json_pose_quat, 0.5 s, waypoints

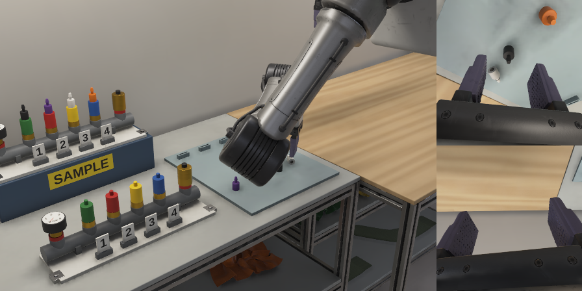R 380 -202 1057, 0 0 -100, 0 100 0, 94. L 281 162 831, 0 0 -100, 93 37 0, 56. Base. Camera -408 1152 1428, 60 -67 -44, -75 -66 -1
{"right": {"position": [0.380, -0.202, 1.057], "rotation": [0.000, -0.001, 1.000, 0.000], "gripper": 0.094}, "left": {"position": [0.281, 0.162, 0.831], "rotation": [0.002, 0.560, 0.828, 0.002], "gripper": 0.056}, "base": [0.000, 0.000, 0.000]}

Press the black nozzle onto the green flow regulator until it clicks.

{"left": {"position": [0.281, 0.162, 0.782], "rotation": [0.001, 0.567, 0.824, -0.002], "gripper": 0.033}}
